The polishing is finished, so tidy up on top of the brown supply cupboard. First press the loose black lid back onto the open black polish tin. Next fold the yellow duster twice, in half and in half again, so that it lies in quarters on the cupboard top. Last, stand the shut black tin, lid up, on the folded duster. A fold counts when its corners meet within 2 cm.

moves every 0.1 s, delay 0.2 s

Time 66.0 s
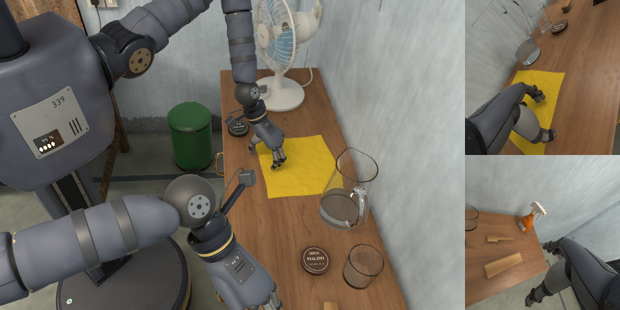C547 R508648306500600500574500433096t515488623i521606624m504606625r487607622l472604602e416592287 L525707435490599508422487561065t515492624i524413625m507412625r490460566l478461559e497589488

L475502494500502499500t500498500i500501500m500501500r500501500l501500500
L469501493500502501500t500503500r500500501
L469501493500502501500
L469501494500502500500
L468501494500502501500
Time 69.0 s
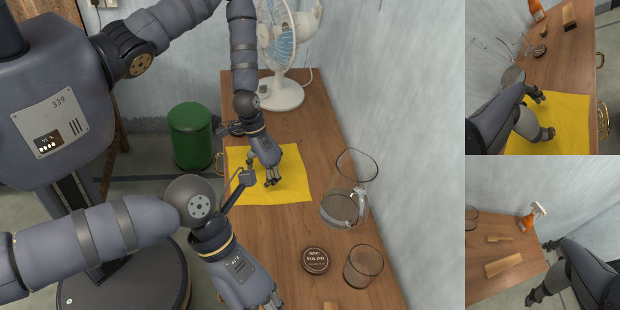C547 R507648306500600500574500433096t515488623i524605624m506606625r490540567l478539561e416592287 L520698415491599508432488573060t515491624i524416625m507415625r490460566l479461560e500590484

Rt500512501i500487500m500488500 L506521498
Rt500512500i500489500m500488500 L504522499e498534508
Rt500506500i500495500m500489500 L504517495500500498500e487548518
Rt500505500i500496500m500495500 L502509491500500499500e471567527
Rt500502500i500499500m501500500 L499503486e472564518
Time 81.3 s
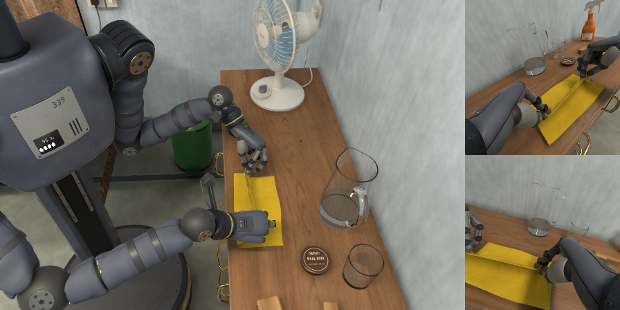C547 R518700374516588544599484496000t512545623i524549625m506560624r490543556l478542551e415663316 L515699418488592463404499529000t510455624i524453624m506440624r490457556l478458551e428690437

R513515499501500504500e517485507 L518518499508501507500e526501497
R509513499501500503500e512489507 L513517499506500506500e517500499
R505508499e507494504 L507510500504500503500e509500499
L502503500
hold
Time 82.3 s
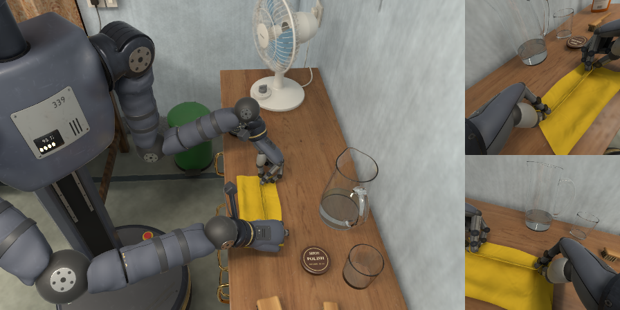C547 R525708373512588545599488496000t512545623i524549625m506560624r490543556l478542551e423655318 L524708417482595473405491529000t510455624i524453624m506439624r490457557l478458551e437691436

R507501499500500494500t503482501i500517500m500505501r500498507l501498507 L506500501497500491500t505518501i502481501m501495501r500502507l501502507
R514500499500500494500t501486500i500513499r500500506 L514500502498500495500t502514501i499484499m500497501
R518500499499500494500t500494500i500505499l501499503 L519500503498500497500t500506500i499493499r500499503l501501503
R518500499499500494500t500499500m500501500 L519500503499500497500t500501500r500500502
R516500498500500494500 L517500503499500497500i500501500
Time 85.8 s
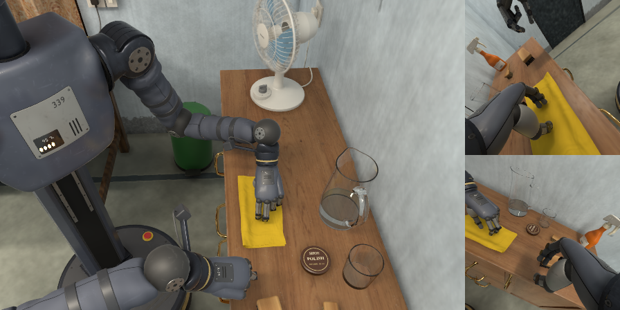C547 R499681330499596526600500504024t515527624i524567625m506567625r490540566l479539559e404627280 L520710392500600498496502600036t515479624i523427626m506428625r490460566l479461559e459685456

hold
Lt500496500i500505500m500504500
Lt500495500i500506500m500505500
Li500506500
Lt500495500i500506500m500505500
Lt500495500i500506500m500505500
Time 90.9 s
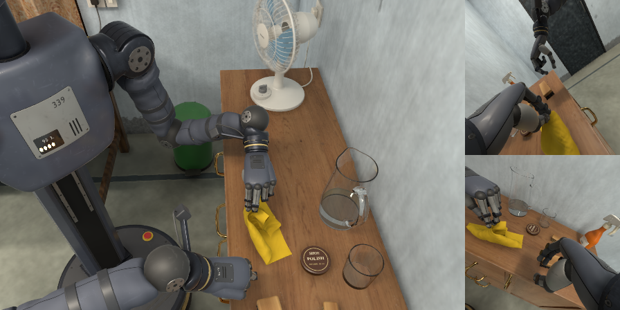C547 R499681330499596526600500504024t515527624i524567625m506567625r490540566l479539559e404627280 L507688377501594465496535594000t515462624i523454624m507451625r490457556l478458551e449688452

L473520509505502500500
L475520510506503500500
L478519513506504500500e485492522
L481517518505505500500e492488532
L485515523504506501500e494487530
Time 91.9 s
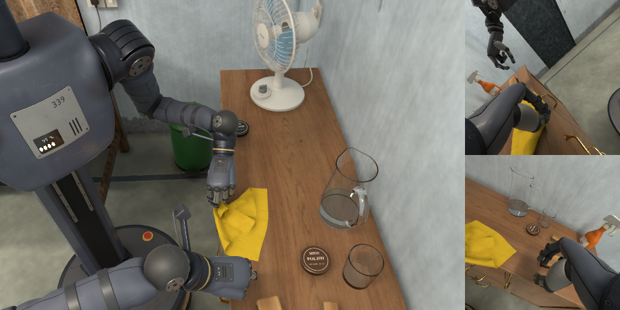C547 R499681330499596526600500504024t515527624i524567625m506567625r490540566l479539559e404627280 L489703397497598481513519597000t515462624i523455624m507451625r490457556l478458551e436679475

L513502527502505500500
L515502525502505500500
L515502523502505500500
L514501520501504499500
L512500516501503499500
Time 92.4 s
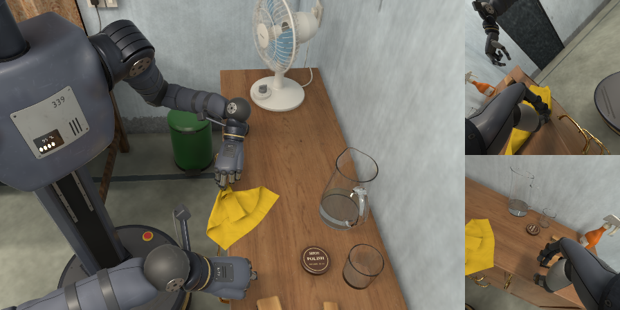C547 R499681330499596526600500504024t515527624i524567625m506567625r490540566l479539559e404627280 L495705412496599485523516596000t515462624i523455624m507451625r490457556l478458551e441674483

L507500509501502500500
L502500503
hold
hold
hold
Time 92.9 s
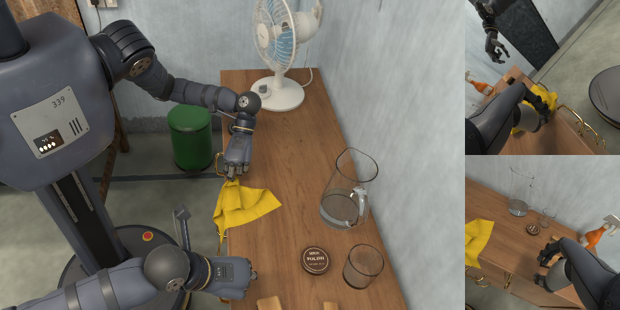C547 R499681330499596526600500504024t515527624i524567625m506567625r490540566l479539559e404627280 L499705418496599486527514595000t515462624i523455624m507451625r490457556l478458551e444672484

hold
hold
hold
L500500500
hold
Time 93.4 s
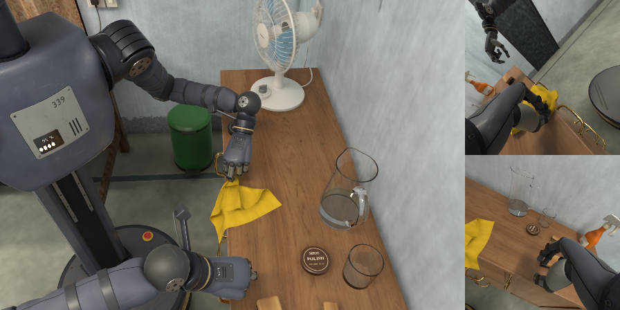C547 R499681330499596526600500504024t515527624i524567625m506567625r490540566l479539559e404627280 L499705418496599486527514595000t515462624i523455624m507451625r490457556l478458551e444672484

L502500501
L509502505502498499500
L515503508503496499500
L517503509503495499500
L515503508503496499500
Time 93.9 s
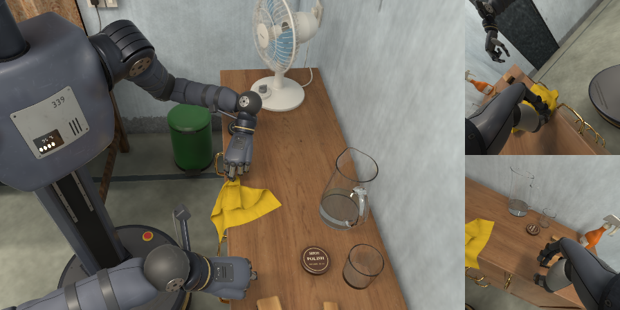C547 R499681330499596526600500504024t515527624i524567625m506567625r490540566l479539559e404627280 L503706420497599488524512596000t515462624i523455624m507451625r490457556l478458551e446672485

L508502504502498500500
hold
hold
hold
hold
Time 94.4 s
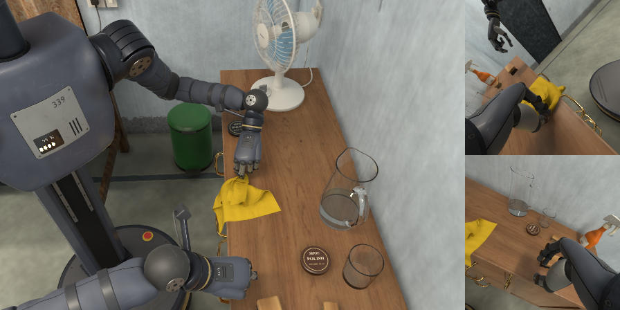C547 R499681330499596526600500504024t515527624i524567625m506567625r490540566l479539559e404627280 L507707422498600491521509597000t515462624i523455624m507451625r490457556l478458551e448671485

L500499500t501491497i499502499m499504497r499501501
Lt501499499i501493501m499495499r499500503l500501501
L500498500t500509500i502484502m500485500r500504506l501502505
L500495500t500514501i501479501m499482500r500502508l501503506
L500489500501497500500i500483501m500485501l501501506e499501499
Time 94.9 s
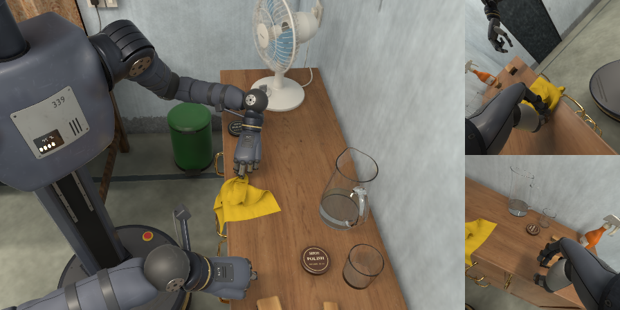C547 R499681330499596526600500504024t515527624i524567625m506567625r490540566l479539559e404627280 L507706422498600491521509597000t515461623i524451625m507448625r490457558l478459552e448671485

L501483499502494500500i499491500r500500504l500500504
L508479491503486499500m500498500l500500502
L516479482503478499500l500500501
L523488473502473500500
L528498467502471501500
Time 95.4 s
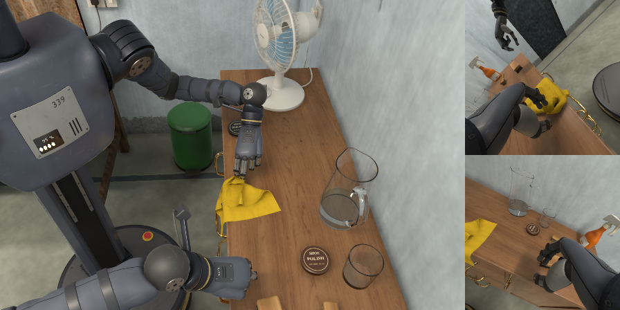C547 R499681331499597526600500504024t515527624i524567625m506567625r490540566l479539559e404627280 L510697418500600495500505600029t515475624i524431626m507431625r490460566l479461559e449672483

L530502466502471501500
L528503468501472500500
L522502475501478499500
L514501483501486499500
L506501492500493500500
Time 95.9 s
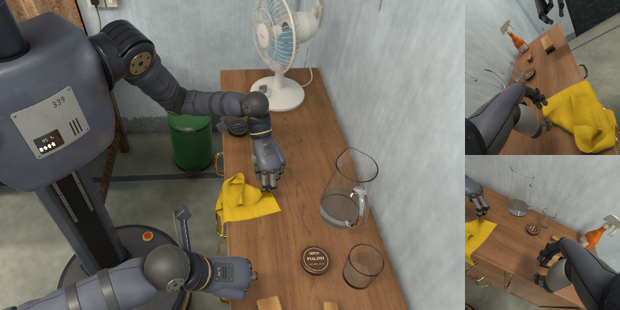C547 R499681330499597526600500504024t515527624i524567625m506567625r490540566l479539559e404627280 L524697403500600497455502589029t515475624i524431626m506431625r490460566l478461559e457680469

hold
hold
L500500500
hold
L500500500
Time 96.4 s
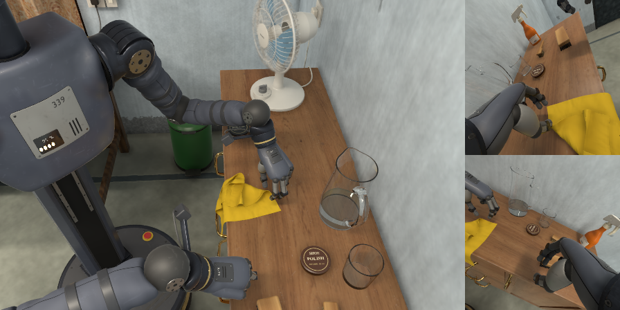C547 R499681331499597526600500504024t515527624i524567625m506567625r490540566l479539559e404627280 L527697400501600498446502584029t515475624i524431626m506431625r490460566l478461559e458681466

hold
L500502500500497500500
L500505498501494500500
L499508496501491500500e486511482
L499510495500488500500e479516471
L499512495500486500500e477515469
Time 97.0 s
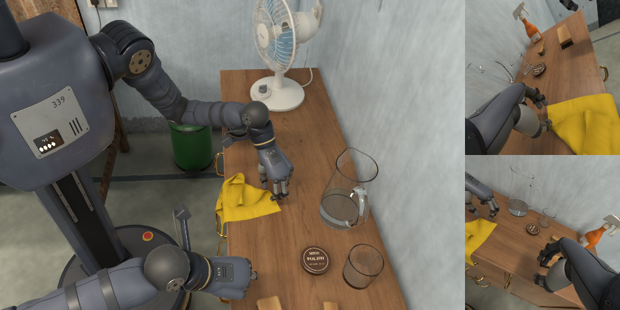C547 R499681331499597526600500504024t515527624i524567625m506567625r490540566l479539559e404627280 L527700399501600499440501580029t515475624i524431626m506431625r490460566l478461559e455683462

L499513496501486500500e480510475
L499515497501489500500e484506485
L500516498500493499500
L500515499
L499513500
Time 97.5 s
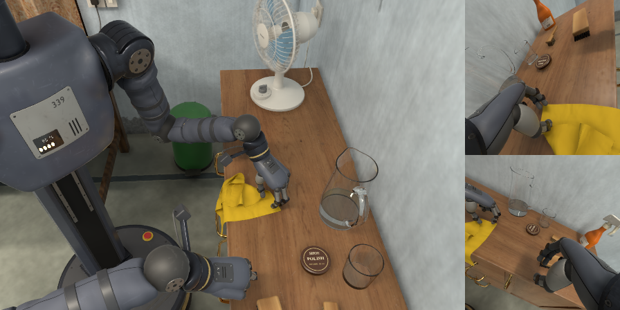C547 R499681330499596526600500504024t515527624i524567625m506567625r490540566l479539559e404627280 L526707397501600499424501565029t515475624i524431626m506431625r490460566l479461559e445688451

hold
L499504500
Lt500501500
L501504500500500501500
Li499499500
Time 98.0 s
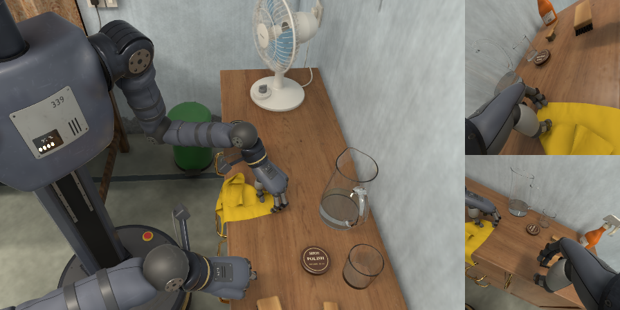C547 R499681330499597526600500504024t515527624i524567625m506567625r490540566l479539559e404627280 L526710397502600499424502565029t515475624i524431625m506431625r490460566l479461559e444689451

Lt500501500
Lt500497500i500504500m500504500
Lt500496500
Li500505500m500505500
Lt500496500i500505500m500505500
Lt500496500i500505500m500505500
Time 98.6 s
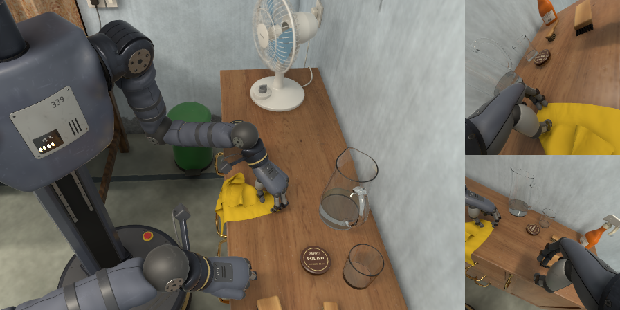C547 R499681330499596526600500504024t515527624i524567625m506567625r490540566l479539559e404627280 L526710397501600499424501564024t515474624i524435625m506435625r490460566l479461559e444689451

Lt500496500i500505500m500505500
Lt500495500i500505500m500505500
Li500505500m500505500
Lt501495500i500505500m500505500
Lt501494500i500506500m500505500
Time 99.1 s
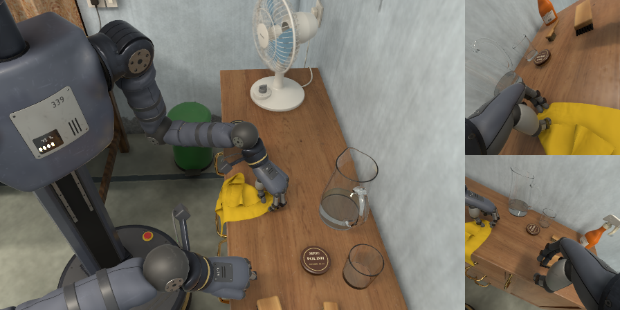C547 R499681330499597526600500504024t515527624i524567625m506567625r490540566l479539559e404627280 L526710397501600499424501564012t514470624i524442626m506443625r490460566l479461559e444689451

Li500506500m500505500
L500504500t500494500i500506499m500505500
Lt500494500i500506499m500505500
Lm500505500
Lt501492497i499503499m499503498
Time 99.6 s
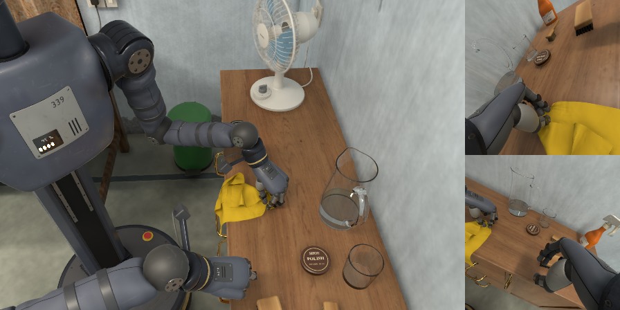C547 R499681330499597526600500504024t515527624i524567625m506567625r490540566l479539559e404627280 L526710397501600499424501564000t515465625i524451625m507450626r490460566l479461559e444689451

Lt501487496i498505498m499506497r500500498l500500498
L500504500t502483494i498506497m499507496r500500497l501500497
L502499500i498505498r500500497
L505494500500502500500t501486496r500500497l501499497
L510492500500505500500r500500497
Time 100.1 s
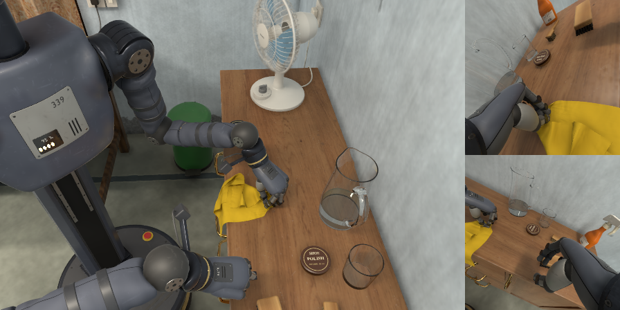C547 R499681330499596526600500504024t515527624i524567625m506567625r490540566l479539559e404628280 L526710397501600499424501564000t515462625i523455623m506451625r490460563l479461557e444689451

L513493500500508500500l500499498
L516495499500510500500r500499497l500500498
L516497499500510500500l500500498
L514497499500509500500r500499497l500499498
L509498500500506500500l500499498
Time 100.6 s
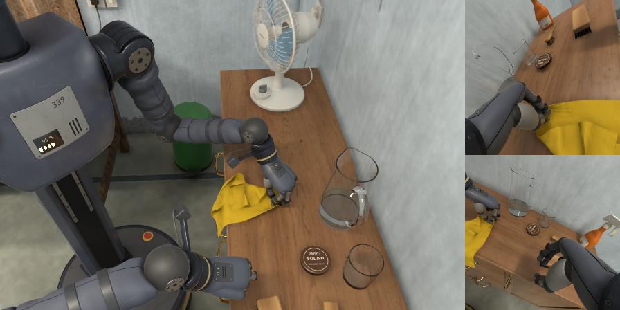C547 R499681330499597526600500504024t515527624i524567625m506567625r490540566l479539559e404627280 L533707397501600500433501574000t515462625i523454624m507451626r490459559l479460553e455687453

L504499500500503500500r500499498
L501499500l500499499
Lr500499499
Lr499499499
hold
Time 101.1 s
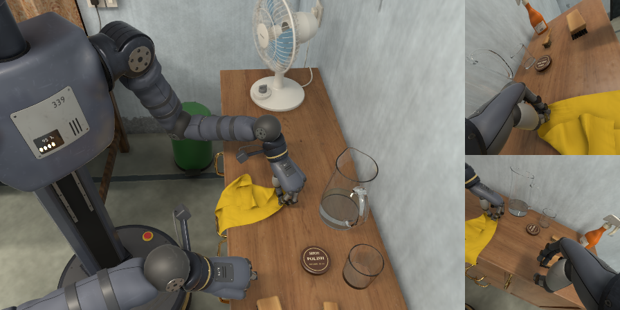C547 R499681330499597526600500504024t515527624i524567625m506567625r490540566l479539559e404627280 L536706397501600500438501579000t515462625i523454624m507451626r490458556l478458551e459686453

hold
Lr500499500
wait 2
R498504509501500501500t500494500i500505500m500506500 L500501500500501499500
R495509520502500501500t500486500i500514500m500514500 L501501500500502499500
R492514533504500502500t500483500i500516500m500517500 L502500500501502499500
R491517542505500503500 L503500500501503498500
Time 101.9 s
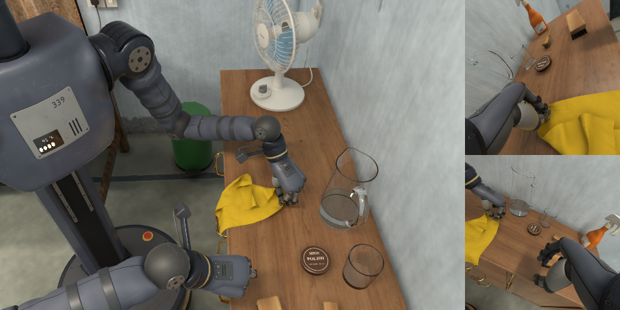C547 R498683335498596528600501504036t515522624i524573625m506573625r490540566l479539559e405629281 L537706396501600500440501580000t515462625i523454624m507451626r490457556l478458551e459685454

R490520546506500503500m500505500 L503500500502504497500
R490519548506500503500 L503500500502504497500
R491519548506500503500 L503499500502504497500
R493518548506500503500 L503499500502505497500
R494517548506500503500 L503500500501504498500
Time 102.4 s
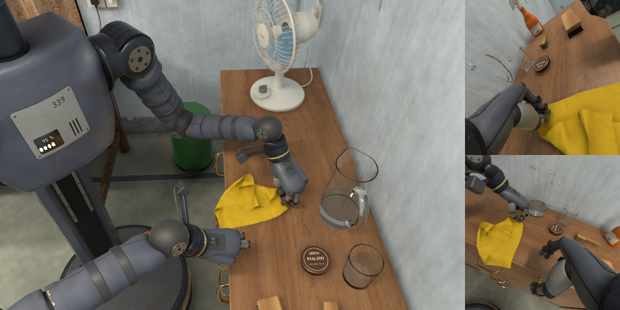C547 R493693360492592538600506505060t515509624i524584625m506584625r490540566l479539559e410639289 L538706397506600503445501584000t515462625i523454624m507451626r490457556l478458551e461685455

R495516545506501503500 L503500500501503498500
R496513536504501502500
R497508524503500501500 L501500500500502499500
R498504512
hold
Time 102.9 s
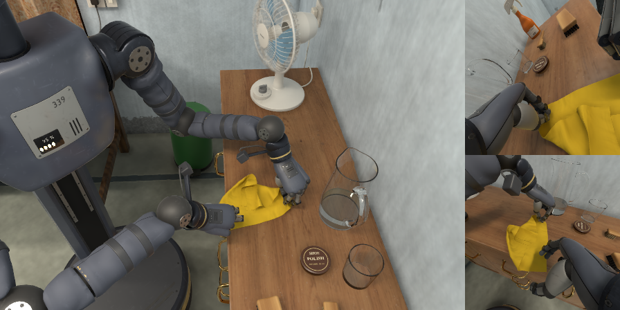C547 R490700382489588546599510505060t515509624i524584625m506584625r490540566l479539559e416648299 L540706397510599504450501587000t515462625i523454624m507451626r490457556l478458551e462684456

hold
hold
hold
R499509498 L497500500
R498518497 L494500499
R498519498 L494500499
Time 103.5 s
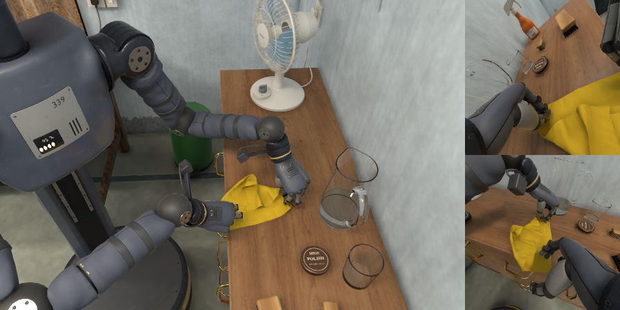C547 R490703382488588546599510505060t515509624i524584625m506584625r490540566l479539559e415649300 L539706397510599504450502587000t515462625i523454624m507451626r490457556l478458551e462684456

R499515499 L495500500
R499509500 L496500500
R499503500
hold
hold
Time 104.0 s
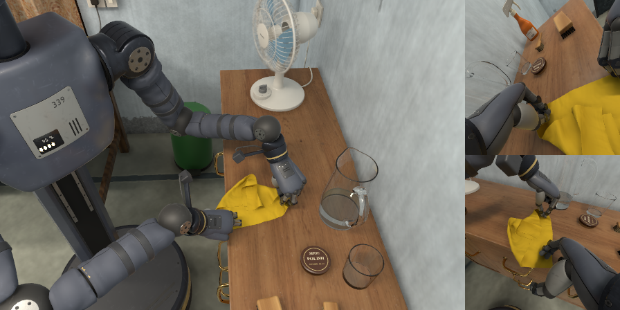C547 R489708382489588547599510505060t515509624i524584625m506584625r490540566l479539559e414652301 L537706397510599504450502587000t515462625i523454624m507451626r490457556l478458551e460684456

R499504500500500493500t500504500i500497500m500498500
R498506500501500484500t500507500i500494500m500495500e476524499
R497507500501500481500m500496500 Le502498503
R498507500501500481500t500505500i500495500m500496500
R499506501501500481500t500504500i500495500m500496500e463536513
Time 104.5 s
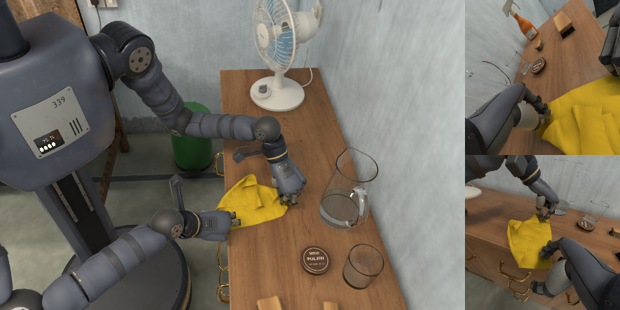C547 R490710381506588547599491505050t515515624i524579625m507581625r490540566l479539559e406660301 L537706396510599504450502587000t515462625i523454624m507451626r490457556l478458551e460684457

R500505501502500481500m499496501e454546527
R500505501502500480500t500503500i500496500m500496501e450547539
R500506499501501480500t500504500i500496500m500496500e456537540
R500506498500501480500t500504500i500496500m500495500e466525532
R500505499500501480500t500504500i500496500m500495500e476516524
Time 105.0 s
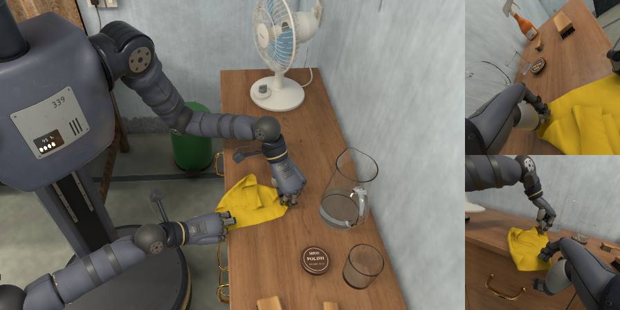C547 R491712382536579550590456505038t515520624i524572625m507574625r490540566l479539559e383680315 L537706396510599504450502587000t515462625i523454624m507451626r490457556l478458551e460684457

R501505499501501480500t500504500i500496500m500495500 L501500500
R501504500501500482500t500504500i500496500m500501500
R502501500501500489500t500504500i500496500
R503499500t500504500i500496500
R503498500500500499500t500504500i500496500
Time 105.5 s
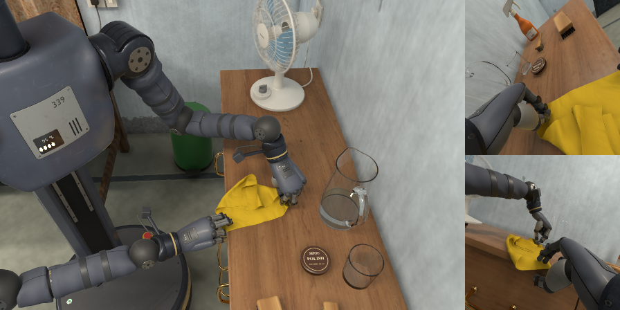C547 R492713382560563550571430503027t515526624i524565625m507572625r490540566l479539559e376685323 L537706397510599504450502587000t515462625i523454624m507451626r490457556l478458551e460684457

R502497500t500504500i500496500
R502497500t500504500i500496500
R502497500t500504500i500496500
R502497500t500504500i500496500
R502495500t500504500i500496500
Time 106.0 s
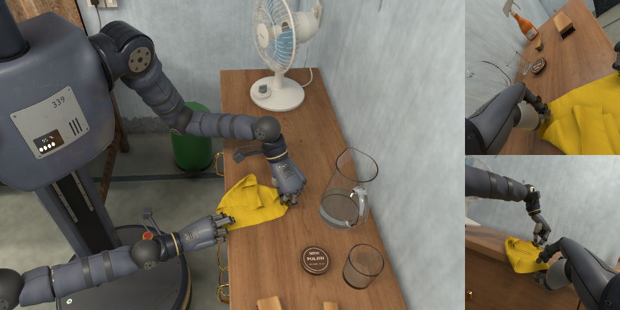C547 R493712382560562550571429504019t515532624i524560625m507573625r490540566l479539559e377685323 L537706397510599504450502587000t515462625i523454624m507451626r490457556l478458551e460684457

R502495500t500504500i500496500
R502496500t499504500i500496500
Rt499504500i500495500
Rt500504500i500495500
Rt500504500i499495500
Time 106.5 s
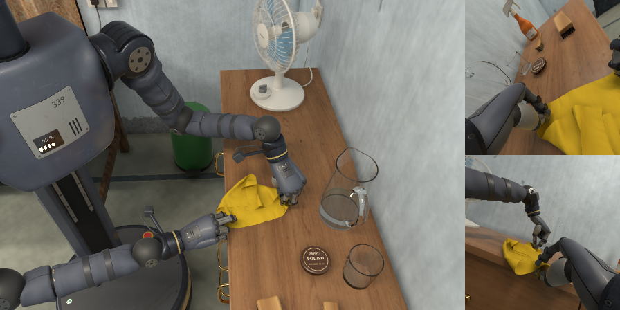C547 R494710382560563550571429504010t515538625i524553626m507573625r490540566l479539559e378685323 L537706397510599504450502587000t515462625i523454624m507451626r490457556l478458551e460684457

Rt500505500i499494499
Rt500507500
hold
Rt501506498m500498500
Rt502512496i498493497m500493499r500500499l500500499
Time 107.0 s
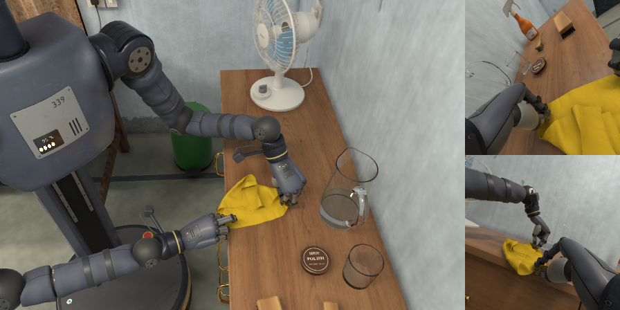C547 R494710382560562550571429504007t513540626i525551626m507573625r490540566l479539559e378685323 L537706397510599504450502587000t515462625i523454624m507451626r490457556l478458551e460684457

Rr500500497l500500497
Rt502511497m500496499
Ri498496499r500500497l501500497
Rr500501497l501501498
hold
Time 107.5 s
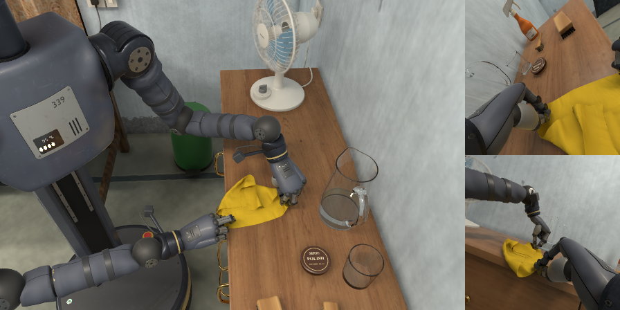C547 R494710382560563550571429504000t511543625i524548625m507566624r490540562l479539556e378685323 L537706397510599504450502587000t515462625i523454624m507451626r490457556l478458551e460684457

Rl500501499
Rt505509497i498495498r500501498l500501499
R501499500t505510497l500501498
R501498500
R501497500
R500497500
R500497500l500499501
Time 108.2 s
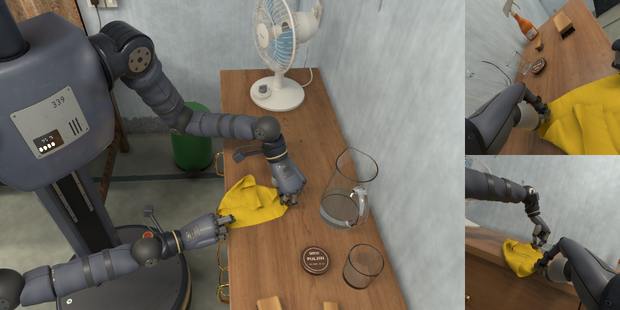C547 R494710382560563550571430504000t511543625i524548625m507566624r490541559l479541553e378685323 L537706397510599504450502587000t515462625i523454624m507451626r490457556l478458551e460684457

R501497500
R500497500t505508498m500499500
R500497500t505505499i499497499m500501500l500500499
R500497500
R500495500
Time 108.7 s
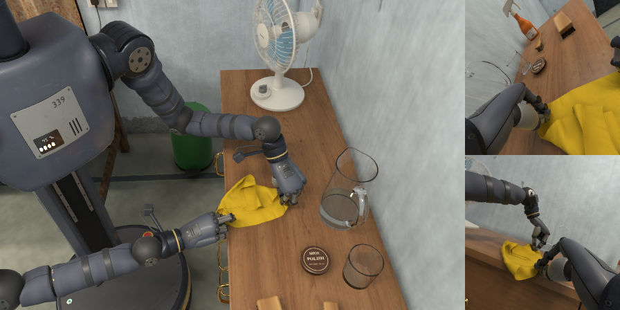C547 R494708382560562550571429504000t511546624i524547625m507566624r490541559l478540554e378685323 L537706397510599504450502587000t515462625i523454624m507451626r490457556l478458551e460684457

R499494500l501500501
R499495500
hold
R500499500r500500501
hold
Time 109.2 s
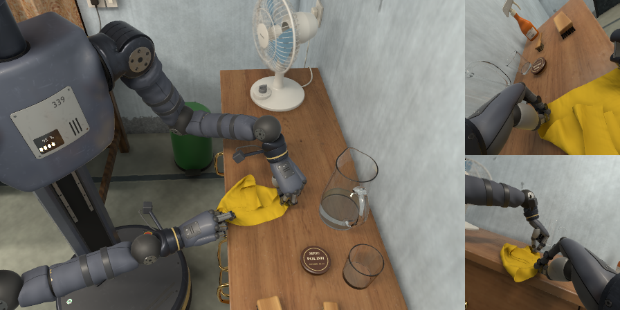C547 R494706382560563550571429504000t511547624i524547625m507567624r490542559l479540554e378685322 L537706397510599504450502587000t515462625i523454624m507451626r490457556l478458551e460684457

hold
R501494500500500502500 L500494498502501499500
R502487500500499504500 L501487496503501497500
R502483500500499505500e504498496 L502482495503502497500
R502481501500499506500e505498498 L502480495503502497500
R503478502500499508500 L502478494502502496500
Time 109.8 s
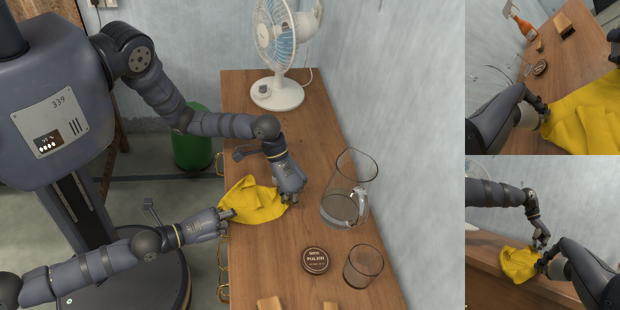C547 R495701382555566551575434504000t511547624i524547625m507567624r490542560l479540554e379684321 L538700395514599508452500588000t515462625i523454624m507451626r490457556l478458551e463683457

R503476501499499508500 L503476493502502496500
R503474501499499509500 L504474492502502496500
R503473500499499509500 L504473492502502496500
R503478501500499508500 L504477493502502497500
R502485501500499505500 L503482495501501498500
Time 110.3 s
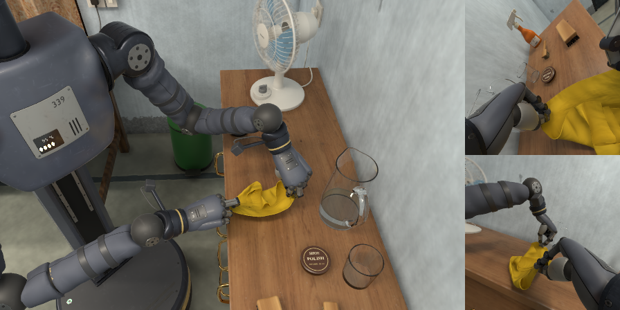C547 R496687382543575551584447507000t511547624i524547625m507567624r490542560l479540554e385682319 L540686391522597511456500590000t515462625i523454624m507451626r490457556l478458551e471681454

R501492500499500503500 L501491497
R500497500500500501500 L500497499500500499500
hold
hold
hold
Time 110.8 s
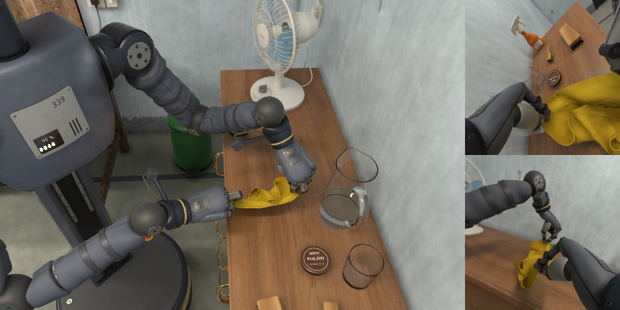C547 R496685383540576551586450507000t511547624i524547625m507567624r490542560l479540554e389680318 L541683390524597511456500590000t515462625i523454624m507451626r490457556l478458551e475680453

hold
hold
hold
hold
hold
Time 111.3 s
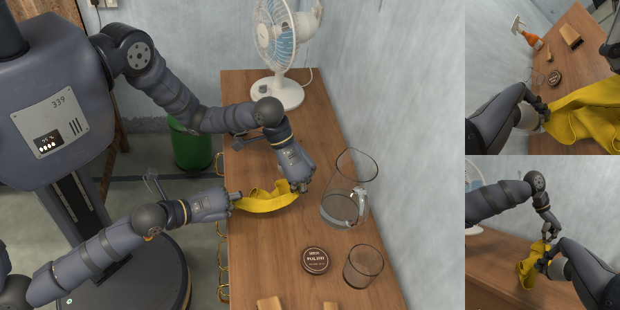C547 R496685383540576551586450507000t511547624i524547625m507567624r490542560l479540554e389680318 L541683390524597511456500590000t515462625i523454624m507451626r490457556l478458551e474680453

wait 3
R501489497500500502500 L501490496
R503477493499500505500e516487485 L503478491
R506466488499500507500e526477476 L506467487
R507460486499500508500e531467470 L508462485
R508457486499500509500e532461470 L508459484
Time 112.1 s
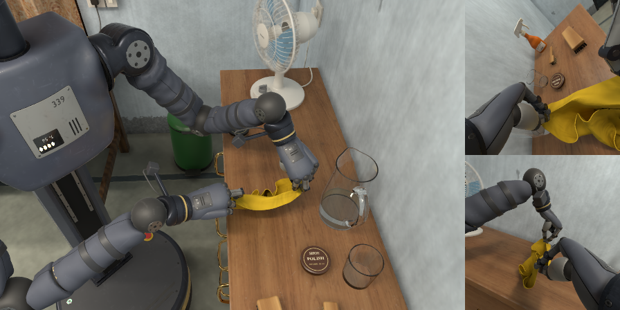C547 R498676380535579550589456507000t511547624i524547625m507567624r490542560l479540554e395675312 L542675387524596511456500590000t515462625i523454624m507451626r490457556l478458551e481677448

R507458487500500509500e529463477 L506459484
R505465489500500507500e522472486 L505466488
R503474492499500505500e515480492 L504475491
R502486496 L502487495
hold
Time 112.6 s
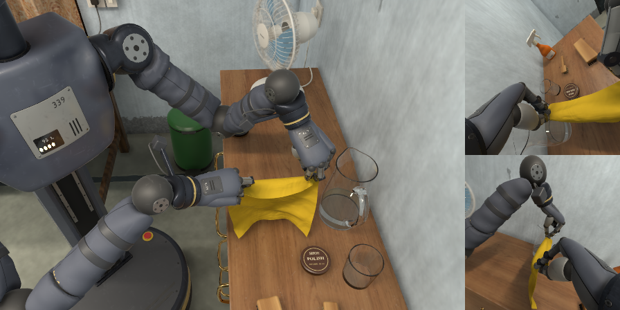C547 R500656373524584549595469508000t511547624i524547625m507567624r490542560l479540554e409658301 L546655379523597511456500590000t515462625i523455624m507451626r490457556l478458551e496668437

L500499500
L500499500
hold
hold
hold
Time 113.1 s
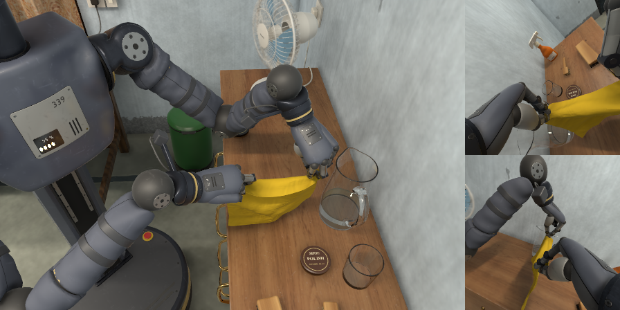C547 R501655373523584549595469508000t511547624i524547625m507567624r490542560l479540554e409657301 L546654379523597511456500590000t515462625i523455624m507451626r490457556l478458551e496667437

hold
hold
hold
hold
hold
